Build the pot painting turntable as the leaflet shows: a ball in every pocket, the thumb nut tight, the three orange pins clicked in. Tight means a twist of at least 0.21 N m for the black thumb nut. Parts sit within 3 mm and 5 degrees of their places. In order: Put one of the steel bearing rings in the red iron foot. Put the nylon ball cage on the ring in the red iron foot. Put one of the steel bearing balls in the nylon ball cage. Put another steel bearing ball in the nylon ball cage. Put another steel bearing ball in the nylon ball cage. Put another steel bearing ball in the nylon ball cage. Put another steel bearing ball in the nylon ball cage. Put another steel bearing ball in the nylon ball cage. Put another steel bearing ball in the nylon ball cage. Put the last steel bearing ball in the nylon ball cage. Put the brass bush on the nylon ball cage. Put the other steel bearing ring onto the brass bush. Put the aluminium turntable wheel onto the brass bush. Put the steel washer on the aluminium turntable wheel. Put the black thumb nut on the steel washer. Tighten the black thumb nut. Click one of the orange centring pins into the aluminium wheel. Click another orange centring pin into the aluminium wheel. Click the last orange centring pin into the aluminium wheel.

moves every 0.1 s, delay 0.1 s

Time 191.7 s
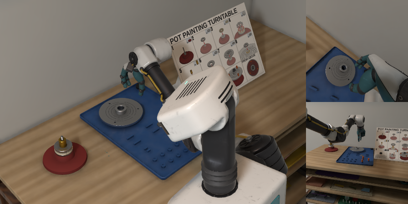C538 R479760610500600500428500570056t515512624i524582625m507582625r490540566l479539559e531735526

B500481527
hold
hold
hold
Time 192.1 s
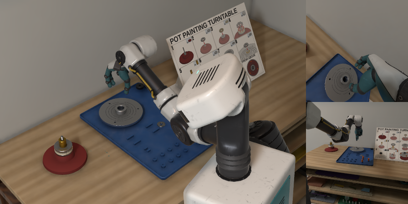C538 R470760609500600500424500565056t515512624i524582625m507582625r490540566l479539559e528735529

hold
hold
hold
hold
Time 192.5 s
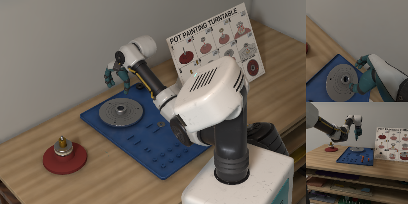C538 R471760610500600500424500565056t515512624i524582625m507582625r490540566l479539559e528735529

hold
hold
hold
hold
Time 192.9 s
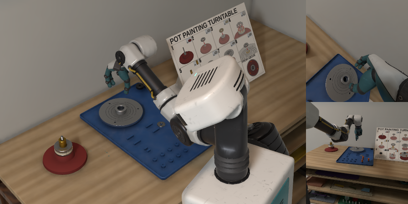C538 R471760610500600500424500565056t515512624i524582625m507582625r490540566l479539559e528735529

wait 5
R501508499
R501519500
R502531501499501500500
R502535501
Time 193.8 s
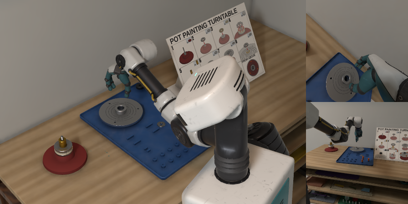C538 R471767610500600500424500565056t515512624i524582625m507582625r490540566l479539559e529736529

R502534500
R501528499
R500520499
R501517499
